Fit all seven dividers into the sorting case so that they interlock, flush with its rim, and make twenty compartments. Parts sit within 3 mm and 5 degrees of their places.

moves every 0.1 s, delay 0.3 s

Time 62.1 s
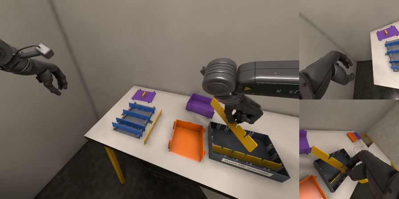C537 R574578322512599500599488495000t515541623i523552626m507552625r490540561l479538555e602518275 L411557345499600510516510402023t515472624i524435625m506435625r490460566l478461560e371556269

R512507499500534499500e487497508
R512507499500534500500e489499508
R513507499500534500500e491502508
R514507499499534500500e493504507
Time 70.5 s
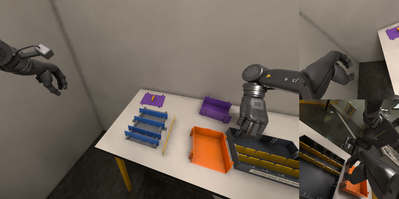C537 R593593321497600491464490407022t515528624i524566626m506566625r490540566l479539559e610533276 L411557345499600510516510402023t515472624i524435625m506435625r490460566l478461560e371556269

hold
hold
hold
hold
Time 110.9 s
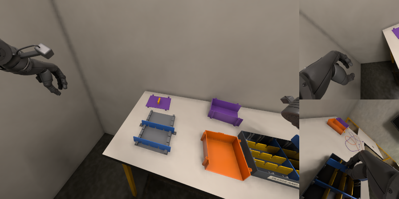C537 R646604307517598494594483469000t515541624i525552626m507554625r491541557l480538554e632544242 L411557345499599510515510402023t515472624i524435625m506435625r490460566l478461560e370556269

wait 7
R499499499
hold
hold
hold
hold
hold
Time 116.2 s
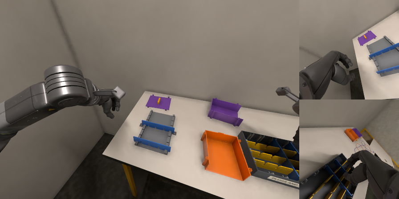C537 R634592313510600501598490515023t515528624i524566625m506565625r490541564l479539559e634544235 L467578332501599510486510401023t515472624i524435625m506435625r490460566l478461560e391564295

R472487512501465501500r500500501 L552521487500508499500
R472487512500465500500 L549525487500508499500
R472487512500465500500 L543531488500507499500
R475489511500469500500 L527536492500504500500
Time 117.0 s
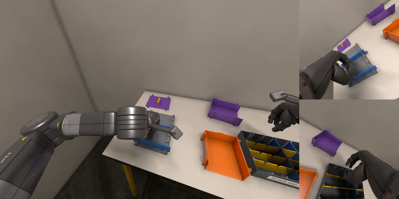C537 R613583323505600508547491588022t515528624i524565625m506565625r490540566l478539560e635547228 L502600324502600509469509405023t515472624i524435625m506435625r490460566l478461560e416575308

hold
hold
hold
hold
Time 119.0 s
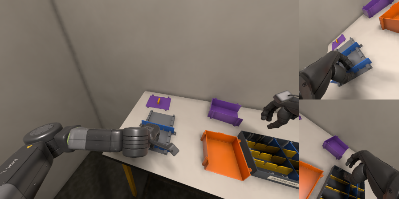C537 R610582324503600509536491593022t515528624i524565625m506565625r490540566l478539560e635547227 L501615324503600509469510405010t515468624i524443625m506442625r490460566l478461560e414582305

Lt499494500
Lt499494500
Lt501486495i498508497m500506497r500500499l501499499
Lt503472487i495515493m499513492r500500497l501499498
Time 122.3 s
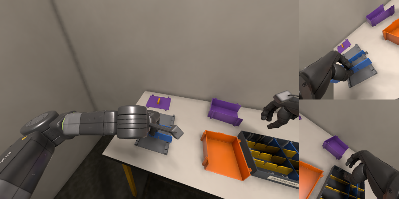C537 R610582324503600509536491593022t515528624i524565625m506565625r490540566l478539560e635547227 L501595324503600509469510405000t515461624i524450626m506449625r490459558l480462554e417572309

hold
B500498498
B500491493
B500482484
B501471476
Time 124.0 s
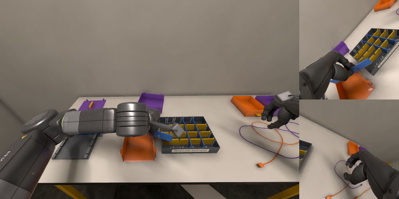C537 R610582324503600509536491593022t515528624i524565625m506565625r490540566l478539560e635547227 L501594324503600509469510405000t515461624i524450626m506449625r490459558l480462554e417571309

B501475478
B501484486
hold
hold
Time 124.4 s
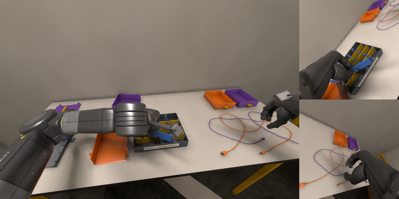C537 R609582324503600509536491593022t515528624i524565625m506565625r490540566l478539560e633547229 L501594324502600509469510405000t515461624i524450626m506449625r490459558l480462554e413571309

L498499499500500499500
hold
hold
hold
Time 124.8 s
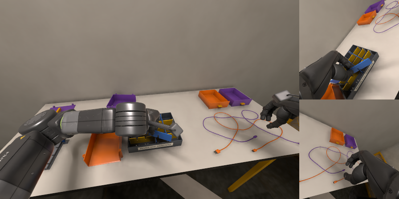C537 R609582325503600509536491593022t515528624i524565625m506565625r490540566l478539560e635547228 L501594324503600509469510405000t515461624i524450626m506449625r490459558l480462554e416571309

hold
hold
hold
R499498499 L497499501500493500500e503492503
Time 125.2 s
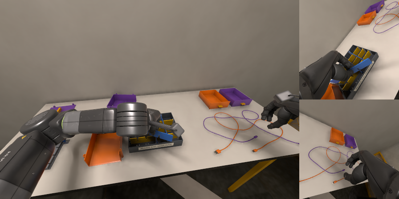C537 R610582324503600509537491593022t515528624i524565625m506565625r490540566l478539560e635547227 L502594324503600509469510405000t515461624i524450626m506449625r490459558l480462554e417571309

L495500504500486500500e506483505
R500499499 L492500507500477500500e510472507
L489500509500471500500e513466507
L488500511500468500500e515462506
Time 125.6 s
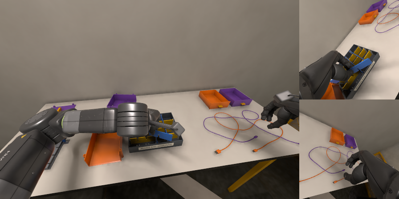C537 R610582324503600509536491593022t515528624i524565625m506565625r490540566l478539560e635547227 L501594325503600509475510404000t515461624i524450626m506449625r490459558l480462554e418570309

L487500511500468500500e517462504
L488500511500468500500e518464503
L488500510500468500500e519464501
L488500511500467500500e520464499
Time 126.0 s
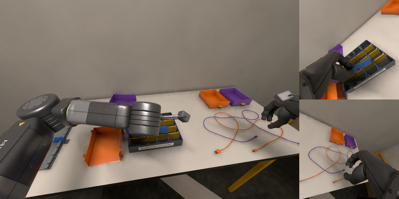C537 R610582324503600509536491593022t515528624i524565625m506565625r490540566l478539560e635547227 L497595329499600509513509401000t515461624i524450626m506449625r490459558l480462554e422558312

L488500511500468500500e521465497
L488500511500468500500e521468496
Re499499500 L488500510500468500500e520471495
L487500510500468499500e520473493
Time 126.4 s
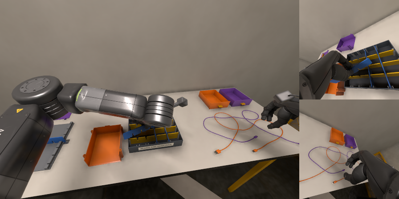C537 R610582325503600509536491593022t515528624i524565625m506565625r490540566l478539560e635547227 L492595334495600508559510419000t515461624i524450626m506449625r490459558l480462554e431541312

L487501511500468499500e520475493
L488499511500468500500e522478493
L488500511500467500500e524483494
Re500502500 L488500511500468500500e520491497
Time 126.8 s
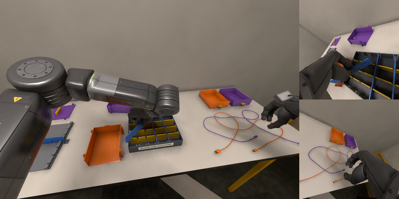C537 R610582324503600509536491593022t515528624i524565625m506565625r490540566l478539560e635547227 L487596337493600506585509447000t515461624i524450626m506449625r490459558l480462554e436532310

L487502511500469500500e514503501
L489509509500473500500
L491514507500479500500
L494518503500488500500
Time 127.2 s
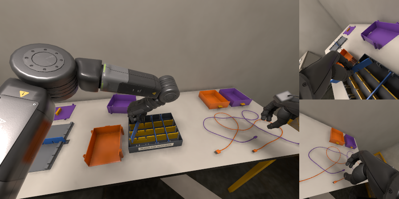C537 R610582325503600509536491593022t515528624i524565625m506565625r490540566l478539560e635547227 L483596342491600502599509489000t515461624i524450626m506449625r490459558l480462554e444525308

L497516501
L499511499
hold
L499500499500500499500
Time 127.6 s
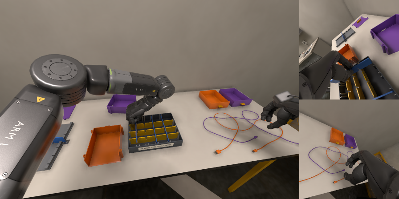C537 R610582324503600509536491593022t515528624i524565625m506565625r490540566l478539560e635547227 L480602345491600500599509515000t515461624i524450626m506449625r490459558l480462554e447531310

hold
hold
hold
hold
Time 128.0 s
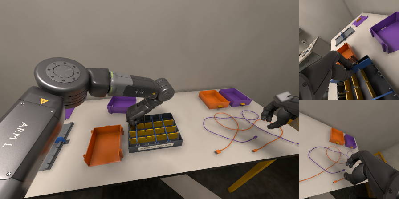C537 R610582324503600509536491593022t515528624i524565625m506565625r490540566l478539560e635547227 L480604345491600500599509515000t515461624i524450626m506449625r490459558l480462554e447533311

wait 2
L499500499501499501500
L499502498
L499504498501499501500
L499505499
L499506499
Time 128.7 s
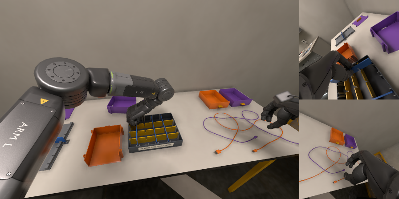C537 R610582324503600509536491593022t515528624i524565625m506565625r490540566l478539560e635547227 L480605345491600500598509516000t515461624i524450626m506449625r490459558l480462554e448533311

L499506499
L499504499
hold
hold
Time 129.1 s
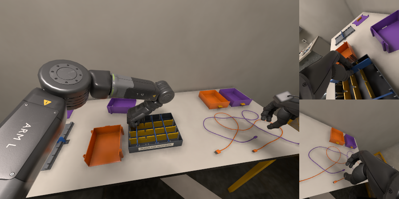C537 R610582324503600509536491593022t515528624i524565625m506565625r490540566l478539560e635547227 L480607345490599501598510516000t515461624i524450626m506449625r490459558l480462554e448534311

L499506499
L499512499
L498516499
L498517499
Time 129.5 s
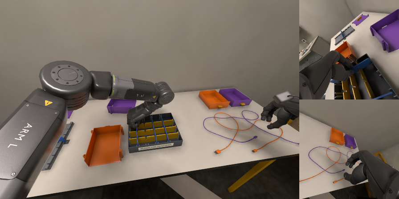C537 R610582324503600509536491593022t515528624i524565625m506565625r490540566l478539560e635547227 L480608345490600501598510516000t515461624i524450626m506449625r490459558l480462554e448535311

L499516499
L499515499
hold
L498505499
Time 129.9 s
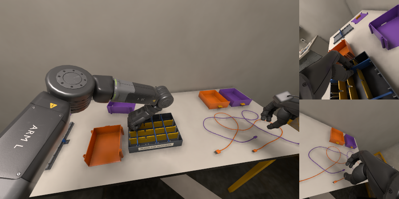C537 R610583325503600509536491593022t515528624i524565625m506565625r490540566l478539560e635547227 L480613345490600501598510516000t515461624i524450626m506449624r490459558l480462554e448538312

L498504499
hold
hold
L498503499t502480492i497511496m499510495l500500501
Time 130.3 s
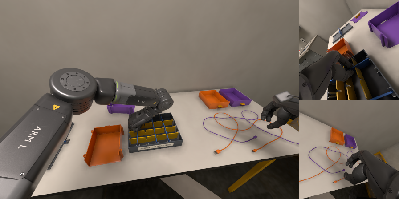C537 R610582325503600509536491593022t515528624i524565625m506565625r490540566l478539560e635547228 L480616345490600501598510516000t515461624i524450626m506449625r490459558l480462554e449540313

L498502499t501500500i500501500m500501500l500500501
L498500499t500501500i500499500m500499500l501500500
L499497500t500501500i500496501m499498500l501500500
L499485500t500501500i500496501m500498500
L497470499499500500500t500501500i500497500m500497500
L486456497499505500500t500508499i499490499m500491499r500500502l500500501
L472454495498511500500t500510500i500487500m500488500r500500506l500500502
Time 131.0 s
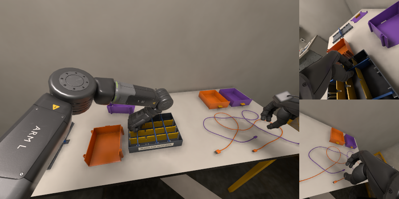C537 R610582325503600509536491593022t515528624i524565625m506565625r490540566l478539560e635547227 L480615345490600501598510516001t516464625i524448626m507448625r490459558l480462554e449539313

L453468493499519500500t500507500i500489500l500499504
L440485491499525500500t500502500i500495500r500500503e437474482
L433497490500528500500r500500502l500499503e429482477
L432499490500529500500r500500502e427489471
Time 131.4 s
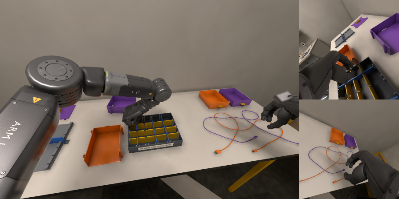C537 R610582324503600509536491593022t515528624i524565625m506565625r490540566l478539560e635547227 L473599344490600500599510506019t515472624i524436626m507438625r491460561l479462556e436527309

L433499489500529500500e423495463
L433499489500529500500r500500502e424503455
L433499489500529501500e422512445
L433499489500528501500e423524435
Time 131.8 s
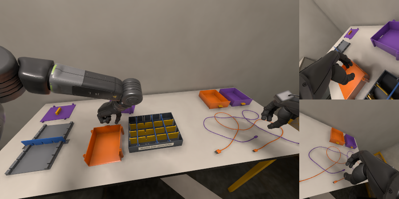C537 R610582324503600509536491593022t515528624i524565625m506565625r490540566l478539560e635547227 L451597341491600503596510473022t516472624i524434626m507435625r491460564l479461559e414522301

L436499489500527500500e428538427
L439499490500526500500
L444501491500525500500
L447501492501523501500
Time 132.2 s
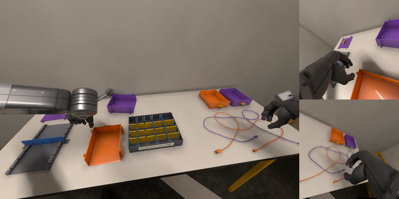C537 R610582324503600509536491593022t515528624i524565625m506565625r490540566l478539560e636547227 L421597336493600506575509434022t516472624i524434626m507435625r491460566l479461559e377530272

L447501492501523501500e483580436
L441500491500525501500e495565439
L437502490500525501500e502545446
L445509491501522501500e505531459
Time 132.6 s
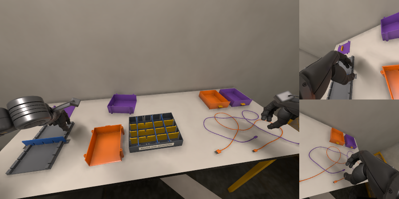C537 R610582325503600509536491593022t515528624i524565625m506565625r490540566l478539560e636548227 L400598333496600509549510413022t516472624i524434626m507435625r491460566l479461559e363560244

L460517494501517501500e505521474
L479522497500510501500
L493519500
L500511500
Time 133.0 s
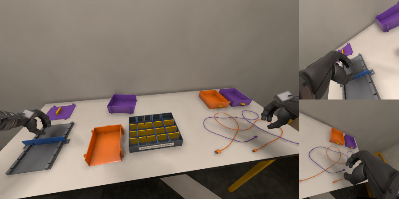C537 R610582325503600509536490593022t515528624i524565625m506565625r490540566l478539560e636548228 L380599330499600510522510403022t516472624i524434626m507435625r491460566l479461559e363573229

L502504500
hold
hold
hold
